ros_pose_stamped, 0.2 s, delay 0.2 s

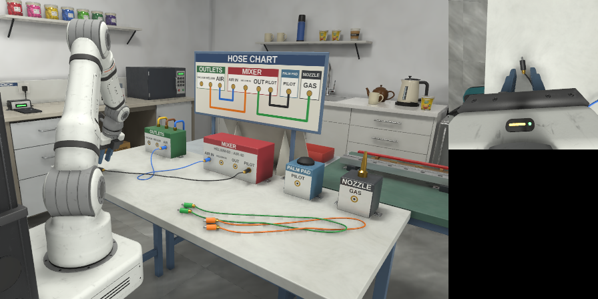R 469 382 54, 1 42 -91, 100 -1 0, 30. Base. Camera -392 -636 450, 85 46 -27, 49 -87 2
pose: {position: {x: 0.4693, y: 0.3822, z: 0.0537}, orientation: {x: -0.694, y: -0.687, z: -0.153, w: 0.150}}
gripper: {position: 0.0296}
base: {forward: 0.0000, left: 0.0000, turn_left: 0.000}

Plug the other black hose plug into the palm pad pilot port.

pose: {position: {x: 0.4685, y: 0.3915, z: 0.0302}, orientation: {x: -0.683, y: -0.697, z: -0.154, w: 0.155}}
base: {forward: 0.0001, left: 0.0000, turn_left: 0.000}
